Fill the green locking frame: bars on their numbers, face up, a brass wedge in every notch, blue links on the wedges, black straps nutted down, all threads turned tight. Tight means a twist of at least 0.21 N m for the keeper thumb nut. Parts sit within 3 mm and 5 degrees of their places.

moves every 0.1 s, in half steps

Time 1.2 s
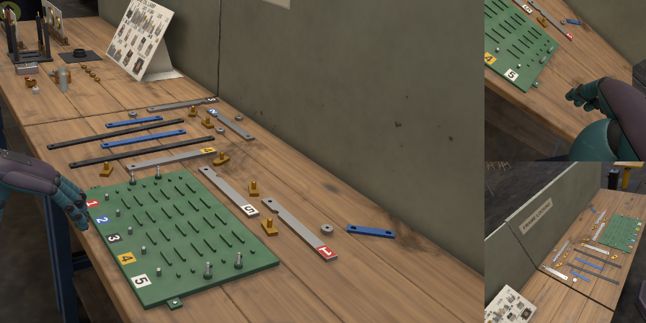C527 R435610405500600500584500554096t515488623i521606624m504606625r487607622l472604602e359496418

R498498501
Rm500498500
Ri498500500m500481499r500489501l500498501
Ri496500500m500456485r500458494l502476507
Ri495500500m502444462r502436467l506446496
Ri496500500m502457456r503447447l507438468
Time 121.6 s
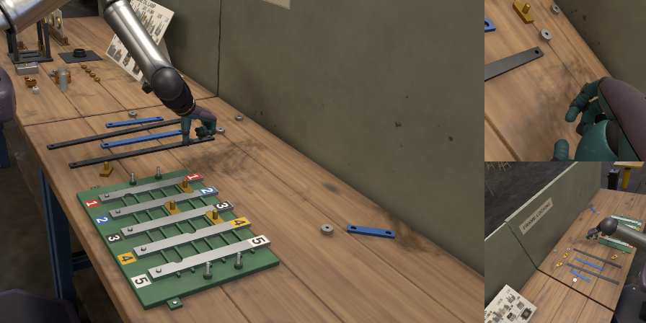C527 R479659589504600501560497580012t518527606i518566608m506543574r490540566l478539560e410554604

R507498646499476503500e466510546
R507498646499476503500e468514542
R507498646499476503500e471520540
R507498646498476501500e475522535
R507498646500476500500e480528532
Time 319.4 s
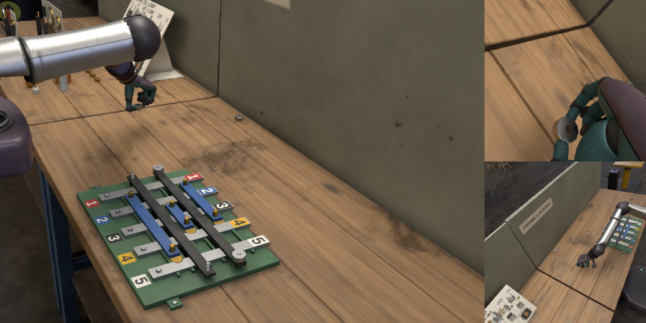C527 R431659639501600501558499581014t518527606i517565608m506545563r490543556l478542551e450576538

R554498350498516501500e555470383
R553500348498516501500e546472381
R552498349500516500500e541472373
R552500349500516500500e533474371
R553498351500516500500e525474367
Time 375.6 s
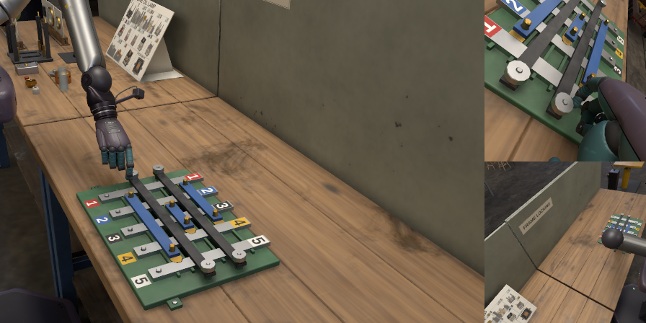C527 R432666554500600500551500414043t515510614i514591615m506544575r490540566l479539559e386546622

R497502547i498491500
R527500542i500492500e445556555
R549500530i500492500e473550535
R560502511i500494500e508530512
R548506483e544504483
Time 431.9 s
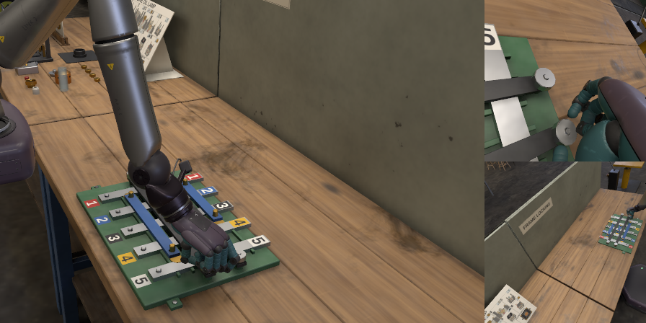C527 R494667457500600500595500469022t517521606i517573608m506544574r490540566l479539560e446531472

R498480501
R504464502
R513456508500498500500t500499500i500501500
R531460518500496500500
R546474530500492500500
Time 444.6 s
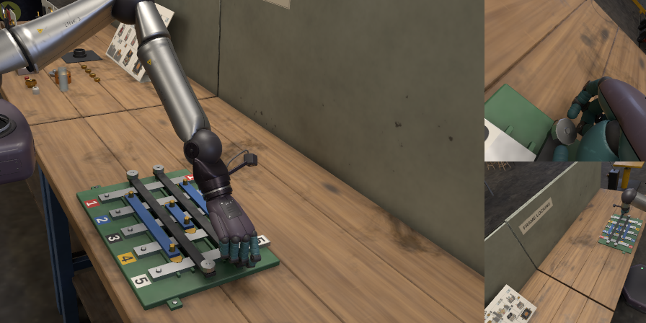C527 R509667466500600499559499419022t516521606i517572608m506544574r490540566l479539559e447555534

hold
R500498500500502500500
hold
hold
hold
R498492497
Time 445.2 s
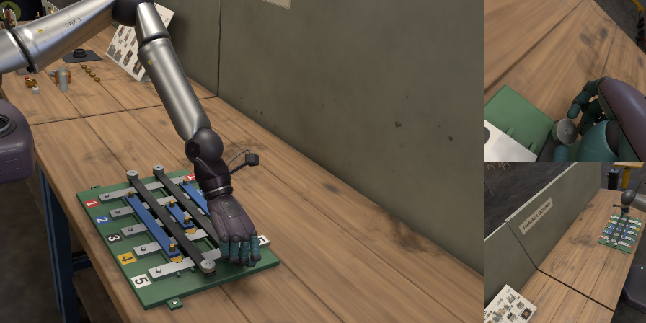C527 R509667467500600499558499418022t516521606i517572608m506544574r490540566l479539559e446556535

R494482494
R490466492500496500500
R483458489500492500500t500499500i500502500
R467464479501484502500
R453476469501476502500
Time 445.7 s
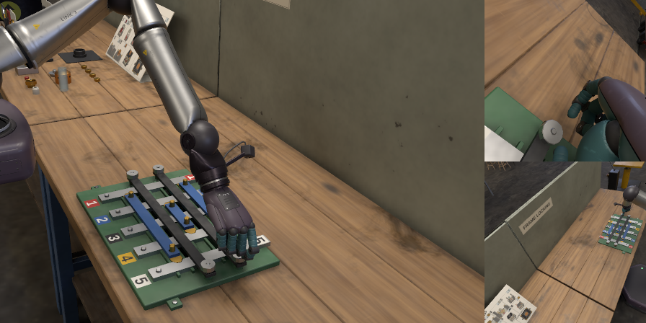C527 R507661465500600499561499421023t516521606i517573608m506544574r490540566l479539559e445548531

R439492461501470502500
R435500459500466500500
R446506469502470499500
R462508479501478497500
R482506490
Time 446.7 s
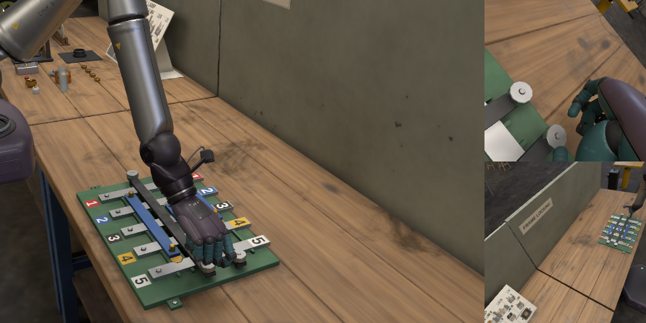C527 R494662457500600499577499437023t516520606i517574608m506544574r490540566l479539559e446530496

R498510501
R497520499
R497530499
R497530499
R497522499
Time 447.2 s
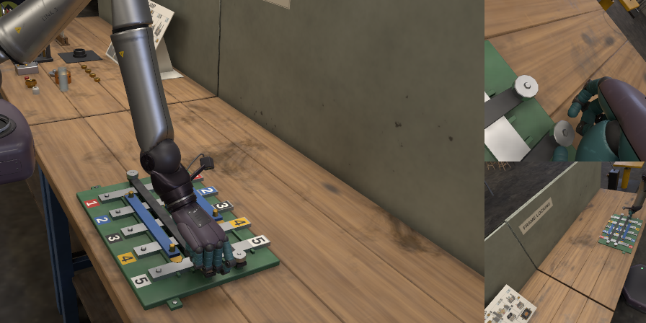C527 R494667457500600499577500437023t516520606i517574608m506544574r490540566l479539559e448533495

hold
hold
Rt501505500i501495500
hold
Ri501495500
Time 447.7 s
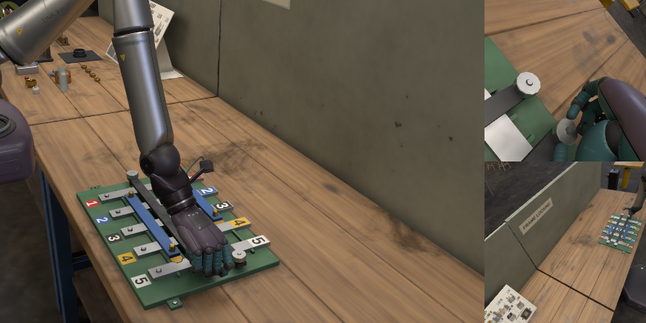C527 R494668457500600499577500437018t517524607i517569608m506544574r490540566l479539559e449534495

Rt499498500i500495500
Ri500495500
Ri500495500
Ri500499500
Rt501507498i501494496m500500498r500500499l500500499
Rt502515496i503487493m500500497r500500497l500500497
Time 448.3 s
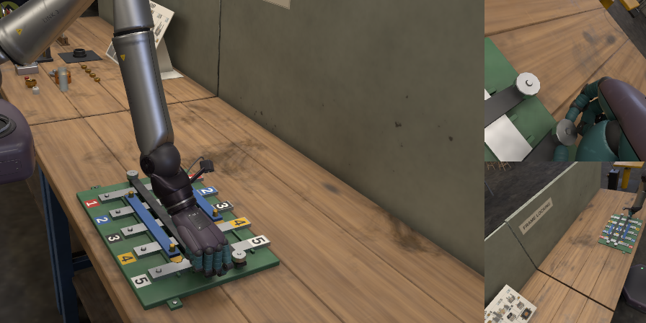C527 R494668457500600499577500437017t516522606i517565608m506544574r490540566l479539559e449534495

Rt502519493i503483490m500500497l501500497
R498498501500502500500t502517494m500500497r500500497
R499498498500512500500t502518493i504482491m500500497r500500497l501501498
R498498497502524499500m500500497l500500498
R496500498500534500500i504481490m500500497r500500497l500500498
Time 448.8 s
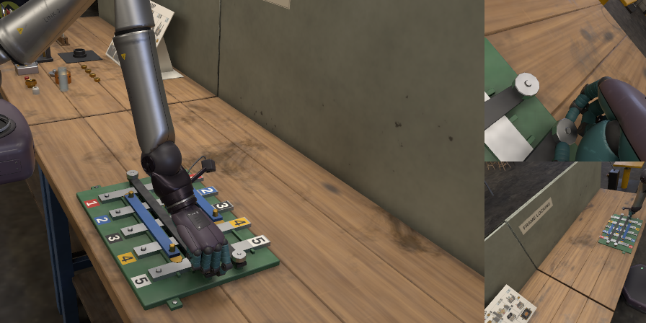C527 R494667458500600500574500433014t516526607i517565608m506544569r491540561l479540555e449534498

R495500496500540500500t503518492m500500497r499500497l500500498
R495502496500542500500
R492502496500542500500m500500497r500501497l500501498
R492502496500542500500
R492500496500540500500
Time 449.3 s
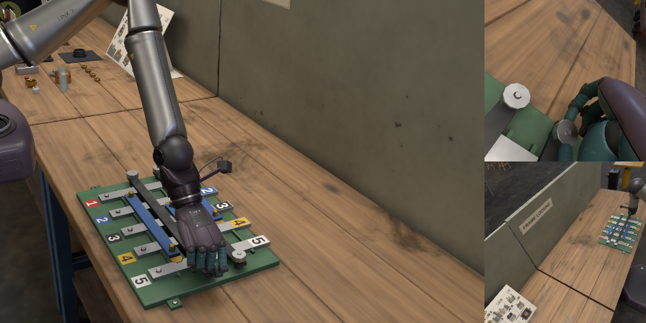C527 R494667458500600500553500415013t511526607i519565608m506544565r490541557l479541552e448545523

R492500496500530500500t509518492m500501498r499501499l500501499
hold
R492500496
Rt510518491r500502499
hold
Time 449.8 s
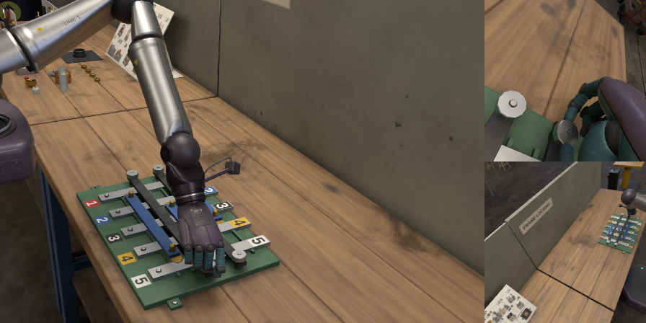C527 R494667458500600500543500410014t510526607i519565608m506545563r490542556l478542551e446555535

hold
R499498498500500500500t511518491i502482490
hold
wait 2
Rt507511495i501488495
Rt501502499i500498499
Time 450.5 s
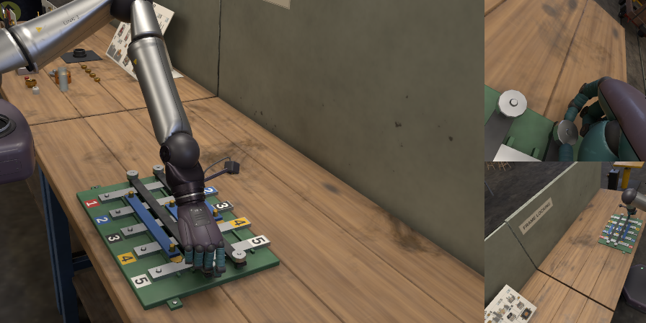C527 R494667458500600500544500410014t511526607i519565608m506545563r490543556l478542551e446554535

Rt500498500i500502500
Rt499495501i500504500
Rt500493500i499508499m500500502r500499501l500499501
Rt503494500m500499506r500500503l500498504
R497500499t505499499i498504500m500498507r500499505l500499503
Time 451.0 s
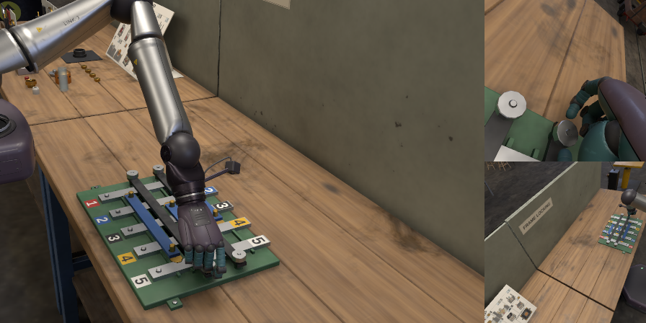C527 R494667458500600500543500410022t510521608i518571608m506545564r490543556l478541552e446555536

Rt505502499i499500500m500499507r500497505l501498504
Rm500500506r500498506l501499504
Rt502501499r500500503l501499504
Rr500501503
Rt501500500m500500501r500500502l500500502
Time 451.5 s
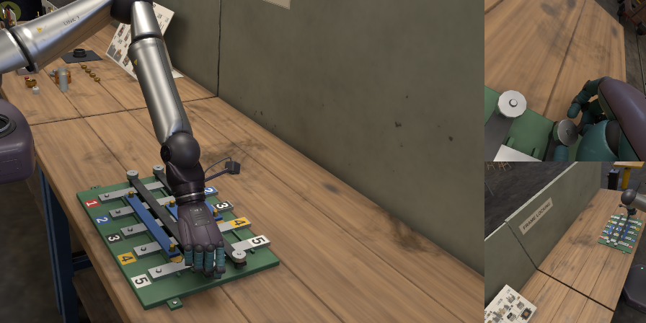C527 R494667458500600500543500410022t516521606i517572608m506544574r490541565l479539559e446555536

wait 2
R495490496500502500500
R492476496
R492450496
R496426498500502500500
R498402497
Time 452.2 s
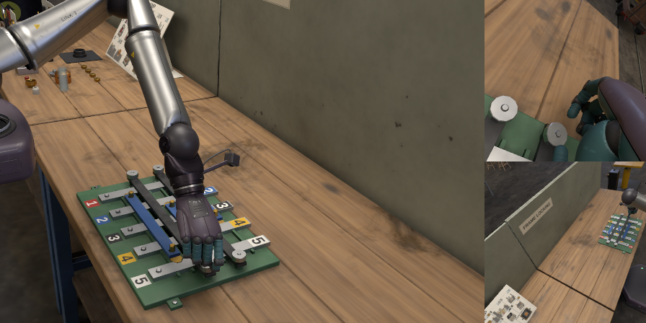C527 R493661457500600500542500409021t517522607i517572608m506543574r490541566l478539560e443552537

R499388498500500500500t500496500i499506499
R501378494500494500500t498488509i498512508
R503378491500486500500
R508388480500474500500i499507507e460410461
R515406471500462500500t499497502e470396424
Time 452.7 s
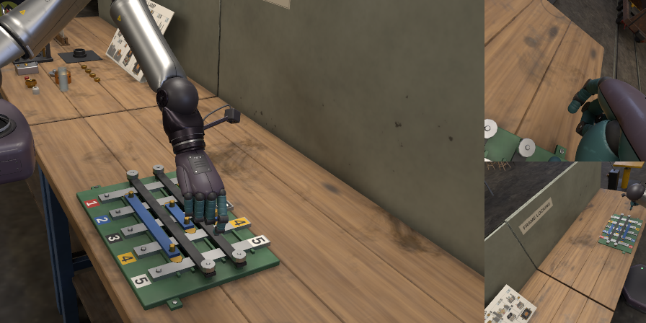C527 R494637456500600500548500412039t515510615i515584616m506543574r490541566l478539560e433538538

R520434461501450502500e480382374
R524458456501442502500
R525478455500440500500t501500500
R525488455499440498500e480420305
R526492459501444497500e476444315
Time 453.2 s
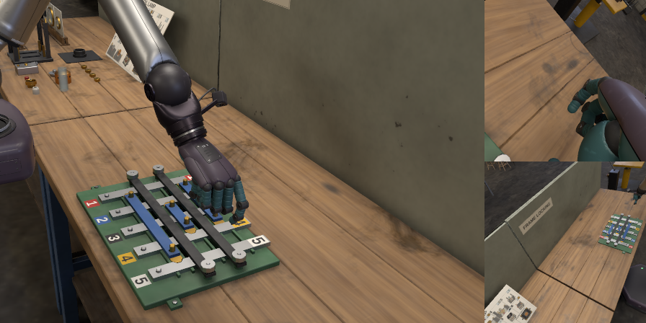C527 R499628448499600500578501437040t515509615i515584616m506543574r490541566l478539560e429516506

R524494460501444497500e475466327
R522494461501444497500e478482342
R525494457501440497500e479496351
R525496457502438499500e485508364
R525496457502442499500
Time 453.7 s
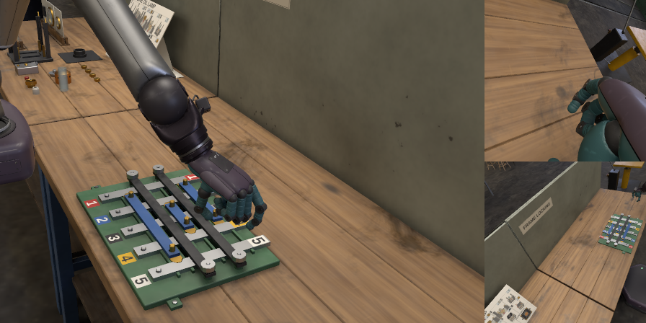C527 R504627439499600499596500474040t515509615i515584616m506543574r490541566l478539560e424512474

R519498464502448499500
R514500474502462499500
R508500483502474499500
R504500492
hold
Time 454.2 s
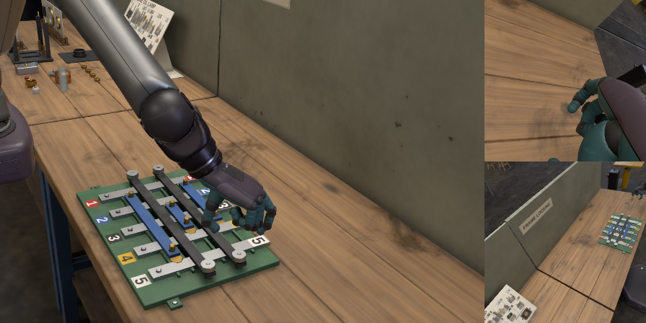C527 R507627433500600500600500500040t515509615i515584616m506543574r490541566l478539560e424515462

hold
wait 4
R497498502
hold
hold
hold
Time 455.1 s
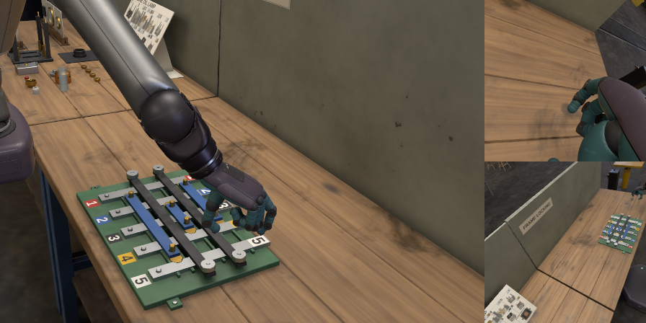C527 R507627434500600500600500501040t515509615i515584616m506543574r490541566l478539560e424515462

hold
hold
hold
hold
hold
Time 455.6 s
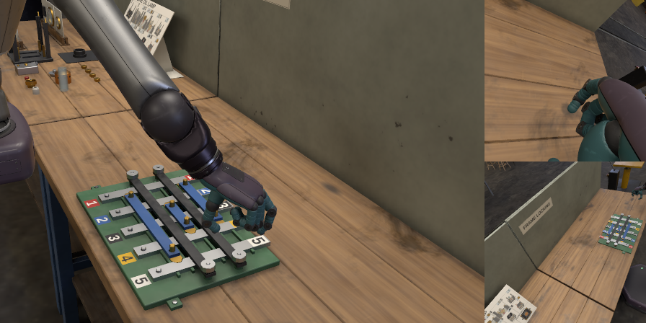C527 R507627434500600500600500501040t515509615i515584616m506543574r490541566l478539560e424515462

done
